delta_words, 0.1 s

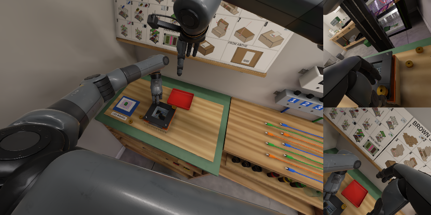R 77 260 378, 0 100 0, 27 0 96, 96, tips 17 -13 122, 29 106 123, 6 107 125, -18 107 121. L -42 595 470, 0 100 0, -15 0 99, 35, tips 17 -21 123, 26 -73 125, 6 -73 125, -13 -40 67. Base. Head 16 56. Camera 713, 0 83 56, 100 0 0

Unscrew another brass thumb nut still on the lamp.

R right 0 L left 3 down 11 away 1 tipnear 1 tipright 1 close 1t500500500i500500500m500500500r500500499 B500500500
